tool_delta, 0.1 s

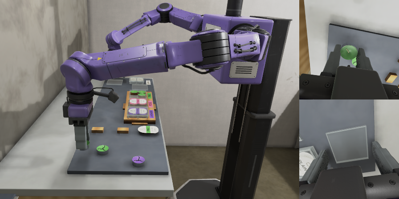R -180 405 1405, 0 100 0, -100 0 -3, 94. L -175 380 644, -1 100 0, -5 0 100, 35. Base. Camera 454, 2 36 93, 100 -4 0

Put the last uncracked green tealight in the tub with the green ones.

R500500500 L480567490500499500497 B500500500
